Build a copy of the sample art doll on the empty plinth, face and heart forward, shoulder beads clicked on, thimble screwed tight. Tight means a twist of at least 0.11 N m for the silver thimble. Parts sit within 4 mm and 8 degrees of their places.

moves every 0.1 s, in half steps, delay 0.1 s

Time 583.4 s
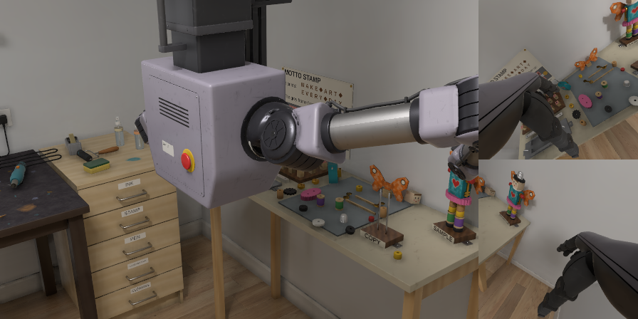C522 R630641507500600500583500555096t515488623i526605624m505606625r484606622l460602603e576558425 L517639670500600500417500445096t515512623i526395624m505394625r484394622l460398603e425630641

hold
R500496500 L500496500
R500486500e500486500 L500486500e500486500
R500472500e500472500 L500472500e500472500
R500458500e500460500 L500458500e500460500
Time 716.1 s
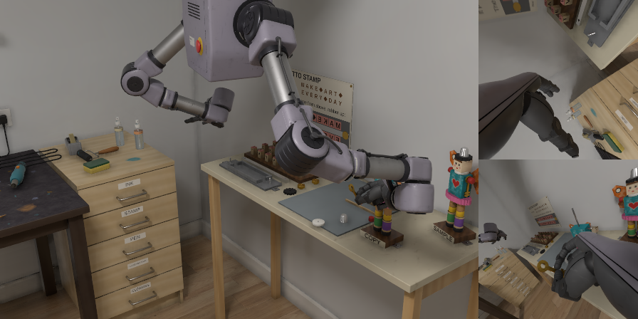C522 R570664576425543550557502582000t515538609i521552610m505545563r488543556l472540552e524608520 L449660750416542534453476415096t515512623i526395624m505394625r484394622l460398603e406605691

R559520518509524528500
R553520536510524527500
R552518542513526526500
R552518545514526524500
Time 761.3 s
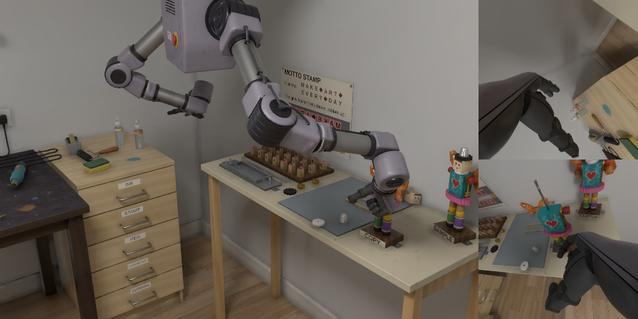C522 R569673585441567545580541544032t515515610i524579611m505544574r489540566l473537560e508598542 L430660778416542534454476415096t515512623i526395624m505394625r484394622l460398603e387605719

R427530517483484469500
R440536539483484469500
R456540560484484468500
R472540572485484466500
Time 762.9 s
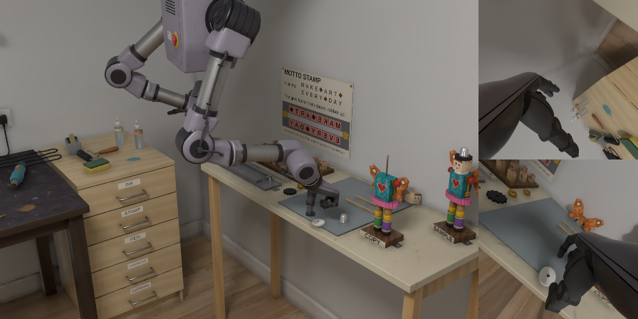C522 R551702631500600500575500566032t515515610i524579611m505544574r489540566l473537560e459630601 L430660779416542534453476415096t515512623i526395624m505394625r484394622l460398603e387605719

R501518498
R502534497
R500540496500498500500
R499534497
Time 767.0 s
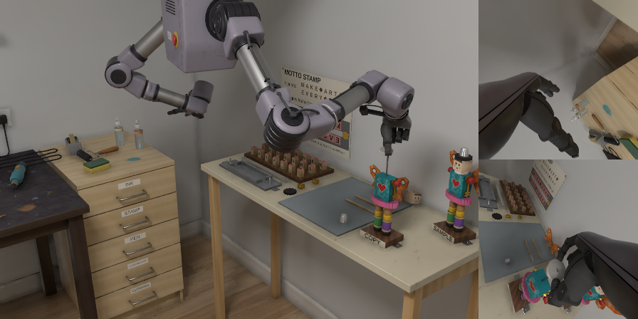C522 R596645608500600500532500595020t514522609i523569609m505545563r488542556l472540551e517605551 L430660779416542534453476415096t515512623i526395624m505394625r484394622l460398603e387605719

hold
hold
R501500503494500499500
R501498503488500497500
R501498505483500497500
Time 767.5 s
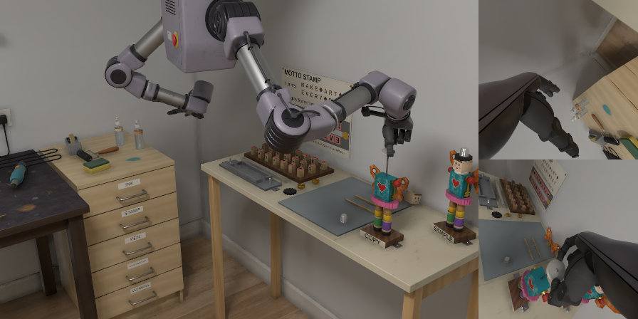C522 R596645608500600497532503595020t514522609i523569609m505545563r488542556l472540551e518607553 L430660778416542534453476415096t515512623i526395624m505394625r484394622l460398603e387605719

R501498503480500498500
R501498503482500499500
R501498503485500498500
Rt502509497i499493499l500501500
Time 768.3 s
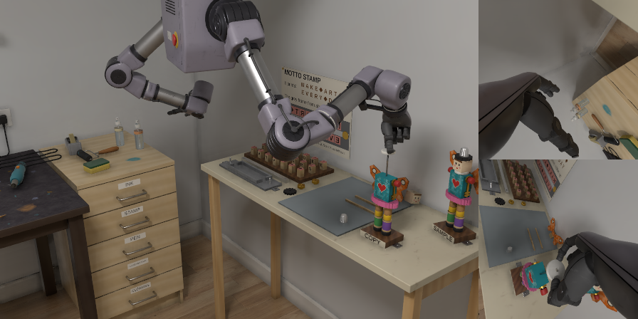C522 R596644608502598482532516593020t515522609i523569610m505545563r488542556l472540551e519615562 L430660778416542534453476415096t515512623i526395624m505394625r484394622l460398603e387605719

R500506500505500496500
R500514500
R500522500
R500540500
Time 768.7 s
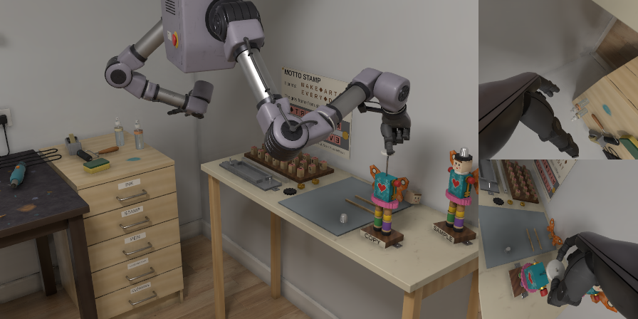C522 R596646609504599484532514594020t515522609i523569610m505545563r488542556l472540551e518614561 L430660778416542534453476415096t515512623i526395624m505394625r484394622l460398603e387605719

R498554499
R498560499
R500556500
R500546500
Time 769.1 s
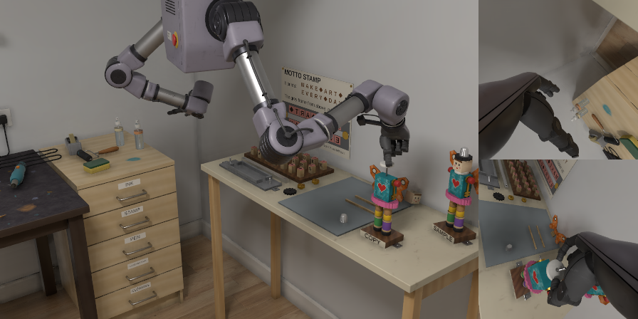C522 R596656608504599484532513594020t515522609i523569610m505545563r488542556l472540551e515619565 L430660779416542534453476415096t515512623i526395624m505394625r484394622l460398603e387605719

R500530500
R500514500
hold
R498502499500500500500
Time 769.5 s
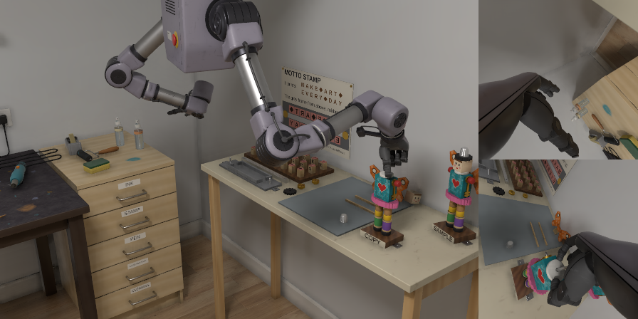C522 R596662609504599485532513594020t515522609i523569610m505545563r488542556l472540551e513622569 L430660778416542534453476415096t515512623i526395624m505394625r484394622l460398603e387605719

R498502499
Rt502507497i500495498
Rt501502499i500498499
Rt500499500i500500501
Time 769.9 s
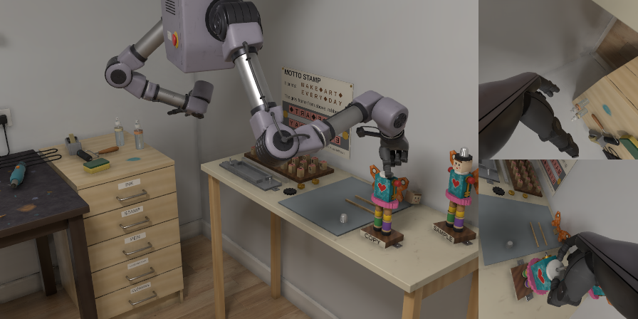C522 R596662609505599485532513594020t515522609i523569609m505545563r488542556l472540551e513622568 L430660778416542534453476415096t515512623i526395624m505394625r484394622l460398603e387605719

Ri500501500
Rt499499500
Rt500499500i500502501
Rt500496500i501504501
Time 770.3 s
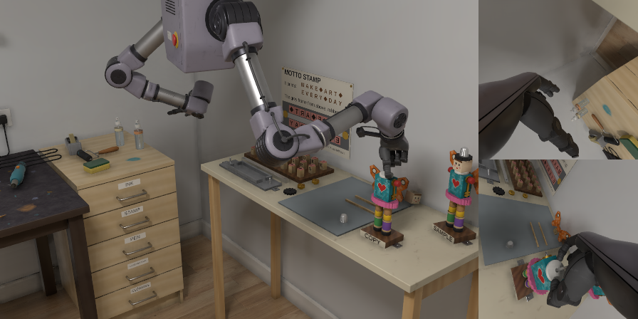C522 R596662609504599485532513594022t515521609i523569609m505545563r488542556l472540551e513622568 L430660778416542534453476415096t515512623i526395624m505394625r484394622l460398603e387605719

Rt500494501i501509501m500499503r500499503l500499502
R500498500t500495500i501511501m500499506r500499505l500499504
R498476503i501510502m500500506r500499505l500499504
R498452508i501508502m500500506r500499506l500499504
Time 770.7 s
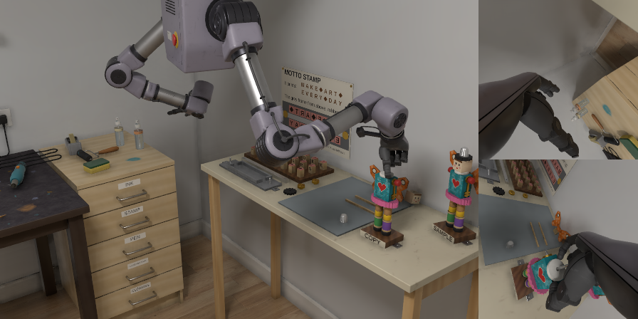C522 R596662609504599485532513594031t515515609i524578609m505544567r488541560l472539554e513621568 L430660778416542534453476415096t515512623i526395624m505394625r484394622l460398603e387605719

R499440509i500500501m500500505r500499505l500499504
R498446508i500497500m500499504l500499503
R497468505i500496499l500499502
R499490502r500500501
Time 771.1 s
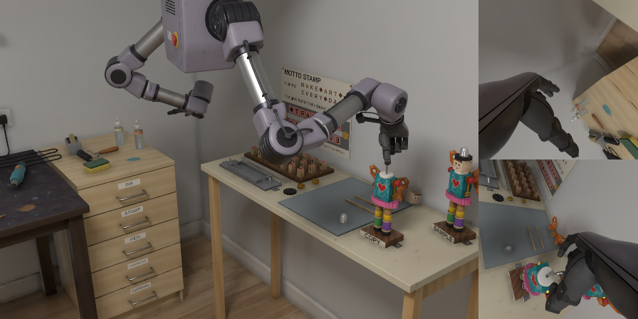C522 R596652610505599484532513594033t515514609i524581611m505544573r489540565l473538558e515619565 L430660779416542534453476415096t515512623i526395624m505394625r484394622l460398603e387605719

Rt501501500m500500501
Rl500500501
R500500500
Rt500498503i500503505m500500504
Rt499492511i501511513m500505522
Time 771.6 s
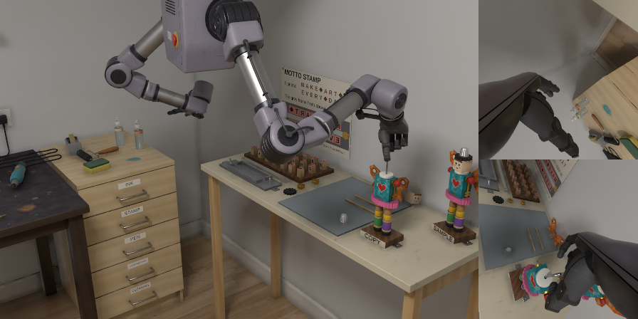C522 R596650610504599485532513594031t516515609i524579610m505543574r489540566l473538560e516618565 L430660779416542534453476415096t515512623i526395624m505394625r484394622l460398603e387605719

Rt499482514i502521514m500528543
Rt500478510i502519508m500552543
Rt500482503i501514501m500555526
Rm500537507
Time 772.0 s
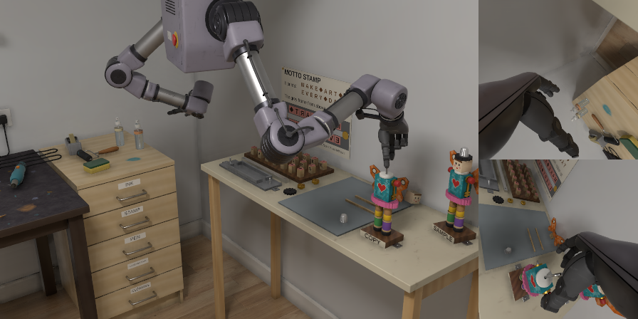C522 R596650610504599485532513594090t515492624i526604625m505590625r489540566l473538560e516618565 L430660778416542534453476415096t515512623i526395624m505394625r484394622l460398603e387605719

Rm500516500
hold
hold
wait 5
R502474501t500508501i500497501m500497500
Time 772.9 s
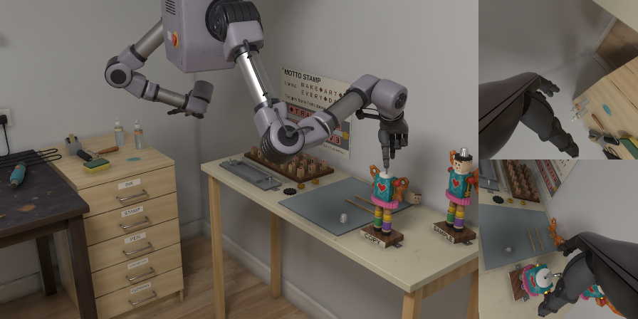C522 R596650610504599485532513594096t515488623i526606624m505606625r489540566l473538560e516618565 L430660778416542534453476415096t515512623i526395624m505394625r484394622l460398603e387605719

R505448508502502501500t500511501i499494501m500493500
R518436532502508504500t500513501i499491501m500490500
R530446559505514508500t500511500i499490500m500490500
R542466583509518508500t500511500i499490500m500490500
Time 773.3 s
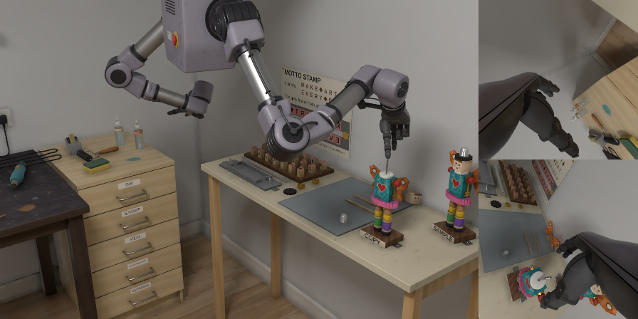C522 R598641614502599486536513593082t515501624i525597626m505597625r489540566l473538560e523619571 L430660778416542534453476415096t515512623i526395624m505394625r484394622l460398603e387605719

R548488591511522509500t500511500i499490500m500489500
R547516593512524512500t500511500i499490500m500489500
R543540588512526512500t500511500i499490500m500489500
R536564572511526509500t500511500i499490500m500489500
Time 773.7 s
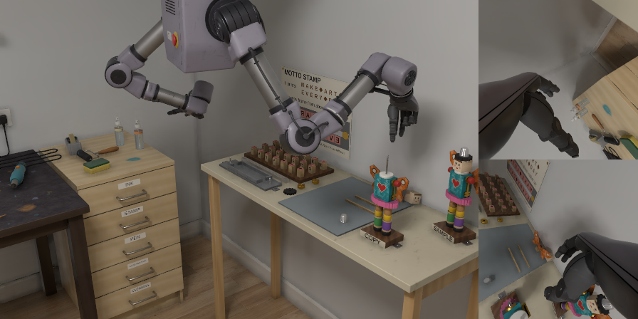C522 R606639631494600493547508588058t515513624i524586626m505585625r489540566l473538560e531625594 L430660779416542534453476415096t515512623i526395624m505394625r484394622l460398603e387605719

R534580564512528507500t500509500i499489500m500489500
R533588559515528506500t500509500i499489500m500489500
R531590558515528506500t500503500i499489500m500490500
R529590557514526504500t500502500i499495500m500495500
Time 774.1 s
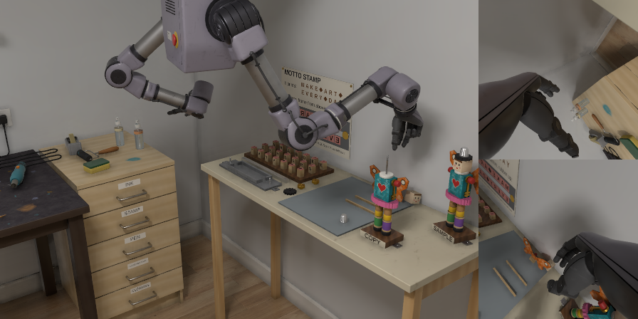C522 R613653645487599504563505578032t515525624i523572626m505571625r489540566l473538560e530627610 L430660779416542534453476415096t515512623i526395624m505394625r484394622l460398603e387605719

R529588557512524503500t500499500m500499500
R530590555512524503500t501509498i500496499m500497499r500500499l500500499
R528584551511522502500t500501500i500498500m500499500r500499500l500499500
R522568541509516501500i500499500
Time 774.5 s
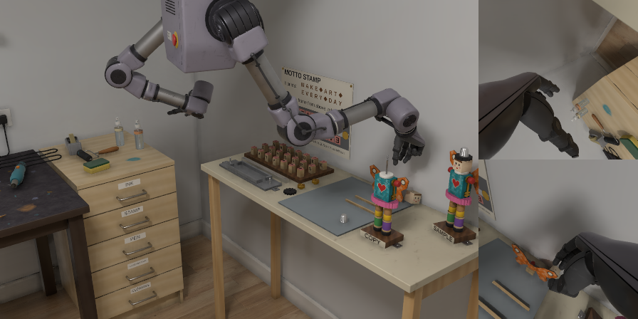C522 R620671658484597517575501566024t515528624i522566625m505566625r489540566l473538560e531627620 L430660779416542534453476415096t515512623i526395624m505394625r484394622l460398603e387605719

R515548530t500507499i500495499m500496499r500500499l500500499
R508528514501504498500t500500501i500500499m500499500r500501500l500501500
Ri500501500m500501500
Rt500496501m500502501r500500501
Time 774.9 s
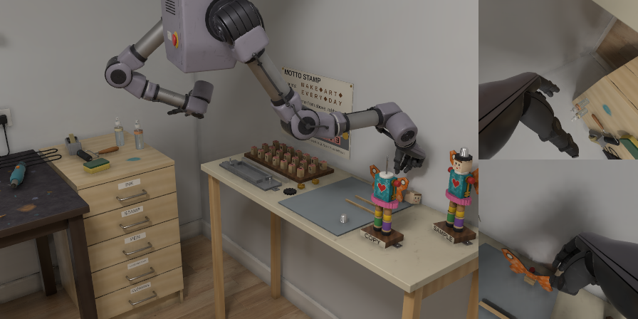C522 R623682665485596522580499560015t515533624i522562624m505563624r489540565l473538559e534624625 L430660779416542534453476415096t515512623i526395624m505394625r484394622l460398603e387605719

R501500498
R502502501
R502516501501500498500
R502530501
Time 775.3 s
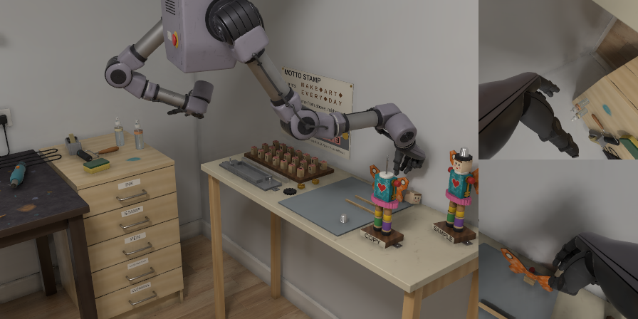C522 R623683665485597522580499560021t515529625i522565625m505565625r489540566l473538560e534625625 L430660778416542534453476415096t515512623i526395624m505394625r484394622l460398603e387605719

R501538498
R502534501
R500528500
R500520500
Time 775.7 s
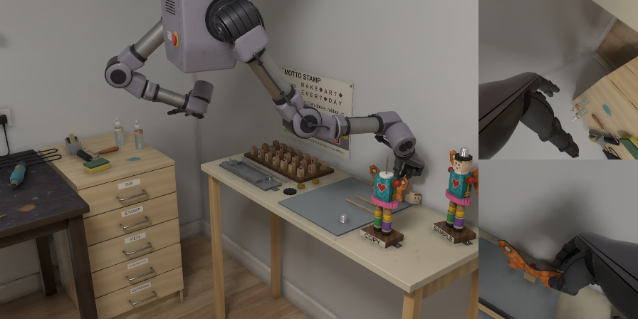C522 R624690665486596522580498560021t515529625i522565625m505565625r489540566l473538560e535623626 L430660778416542534453476415096t515512623i526395624m505394625r484394622l460398603e387605719

R500512500
hold
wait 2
R497500501t500505500i500497500m500496500
Rt500506500i500496500m500495500
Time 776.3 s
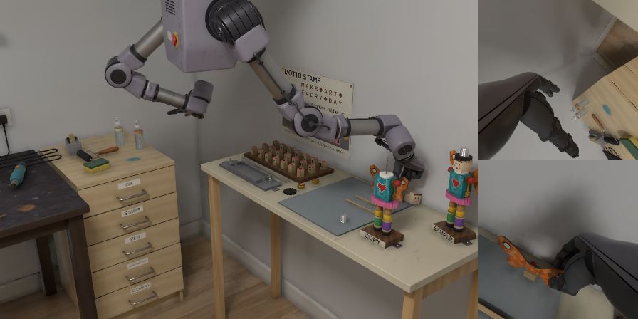C522 R624692665486597522580498560021t515529625i522565625m505565625r489540566l473538560e536623626 L430660778416542534453476415096t515512623i526395624m505394625r484394622l460398603e387605719

Rt500506500i500496500m500495500
Rt500505500i500495500m500495500
Rt500505500i500496500m500495500
Rt500505500i500495500m500494500
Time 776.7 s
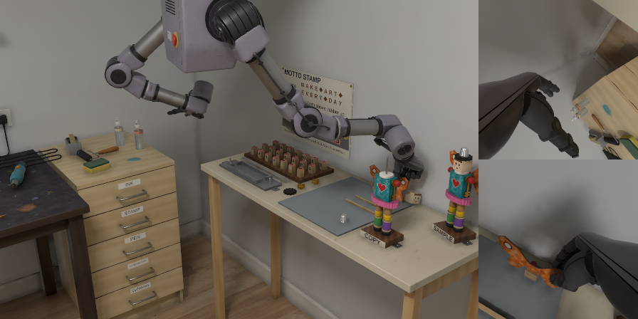C522 R623692665486597522580498560009t515536625i522560625m505559626r489540566l473538560e536623626 L430660778416542534453476415096t515512623i526395624m505394625r484394622l460398603e387605719

Rt500505500i500495500m500494500
Rt500505500i500495500m500495500
Rt500501499i500495500m500499499
Rt501513495i500496498m500495496r500500499l500500499
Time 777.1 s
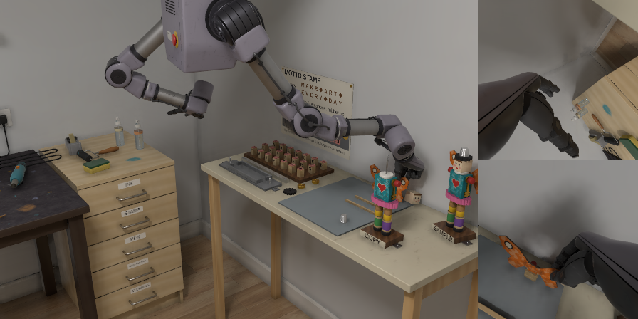C522 R623692665486597522580498560000t515539626i521555626m505553626r489540566l473538560e536623626 L430660778416542534453476415096t515512623i526395624m505394625r484394622l460398603e387605719

Rt503523490i499491496m500490494r500500497l500500497
Rt504531486i499488494m500486493
R500496500t504529487i499487494r500500497l500500498
R500488500497500501500t504528487r500500497l500500498
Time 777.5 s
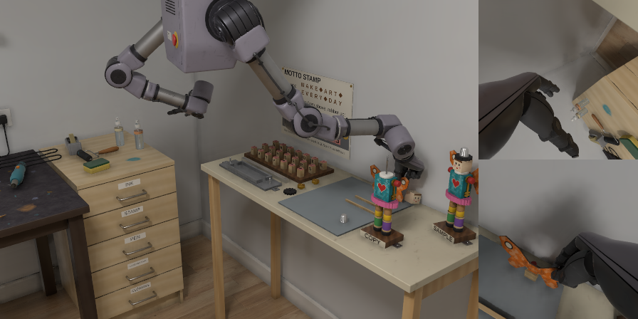C522 R623692665486597522580498560000t515542624i521554625m505553625r489540563l473538557e536623626 L430660778416542534453476415096t515512623i526395624m505394625r484394622l460398603e387605719

R500480500t504527487m500486492l500500498
R500472500i499486494r500500497l500500498
R500464500
R499456497r500501497l500501498
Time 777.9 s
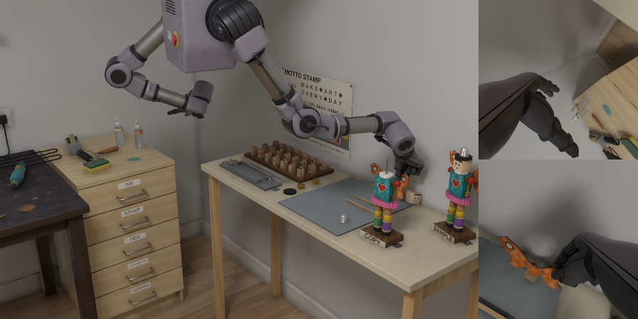C522 R623688665486597521580499560000t515542624i521554625m505553625r489540560l473538555e535624626 L430660779416542534453476415096t515512623i526395624m505394625r484394622l460398603e387605719

R497450489
R495446474
R488446442r500501498l500501498
R479452413
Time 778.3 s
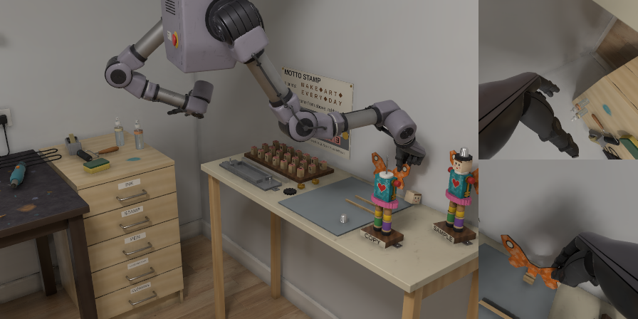C522 R623678663486597521580499560000t515542624i521554625m505553625r488541558l473539553e532626624 L430660779416542534453476415096t515512623i526395624m505394625r484394622l460398603e387605719

R475456397
R477454394
R477454394
R476454395501500503500
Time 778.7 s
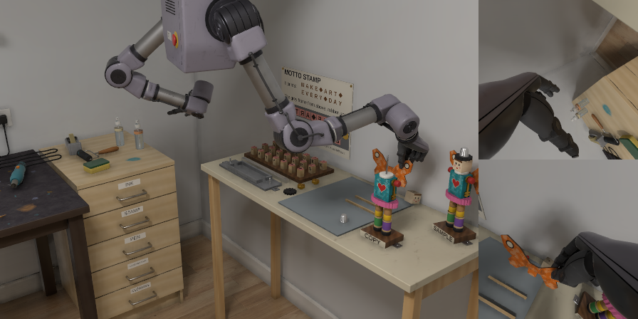C522 R618668643486597521580499560000t515542624i521554625m505553625r488542556l472540551e527629606 L430660779416542534453476415096t515512623i526395624m505394625r484394622l460398603e387605719

R478454396
R478454396
R477454394
R477458401
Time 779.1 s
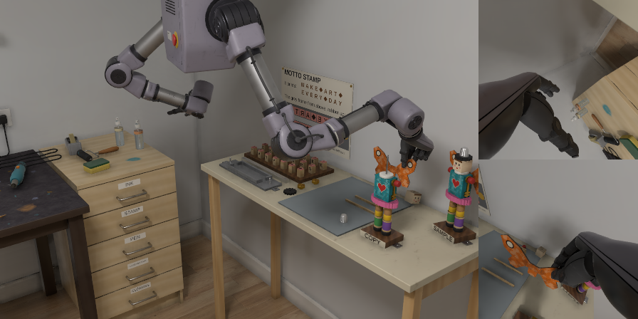C522 R613658622486597520580499560000t515542624i521554625m505553625r488542556l472540551e523624580 L430660779416542534453476415096t515512623i526395624m505394625r484394622l460398603e387605719

R482464420
R488472442
R492486470
R497496489
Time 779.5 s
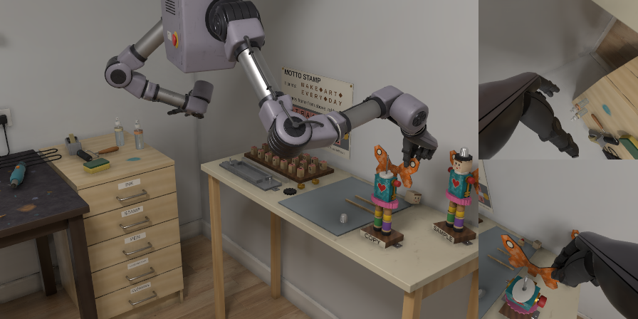C522 R609650604485597521580499560000t515542624i521554625m505553625r488542556l472540551e519609555 L430660778416542534454476415096t515512623i526395624m505394625r484394622l460398603e387605719

hold
hold
R498502496501498498500
R492504493505496496500
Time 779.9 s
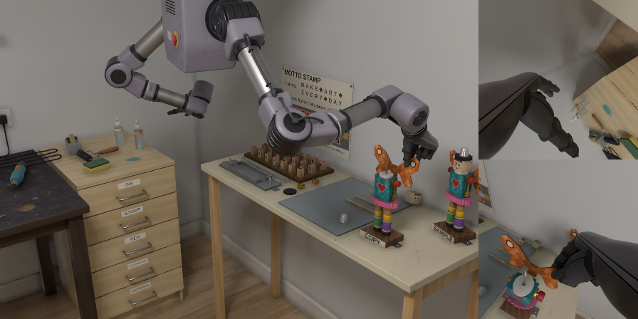C522 R608650603485597521580499560000t515542624i521554625m505553625r488542556l472540551e519609555 L430660778416542534453476415096t515512623i526395624m505394625r484394622l460398603e387605719

R489504491506496494500
R491504492506498494500
R496504495505498496500
R498502499
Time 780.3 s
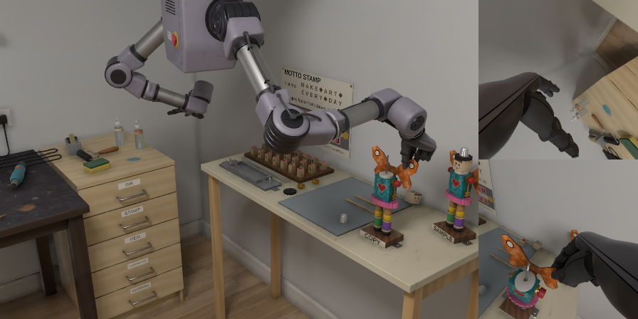C522 R607651602488596524579494562000t515542624i521554625m505553625r488542556l472540551e516605550 L430660778416542534453476415096t515512623i526395624m505394625r484394622l460398603e387605719

hold
hold
R501500498502500501500
R501502498503500502500
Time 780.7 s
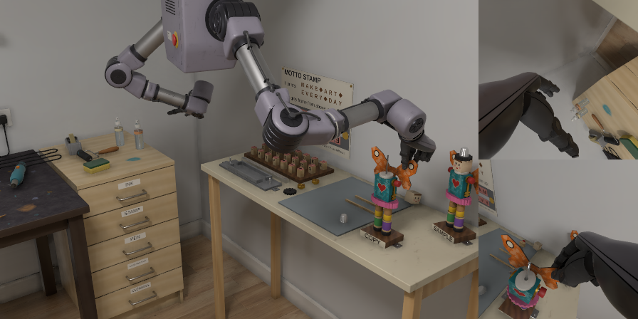C522 R607651602489596525578493562000t515542624i521554625m505553625r488542556l472540551e516605550 L430660779416542534453476415096t515512623i526395624m505394625r484394622l460398603e387605719

R502502497506500501500
R499502497506500501500
R499504497
R500506500
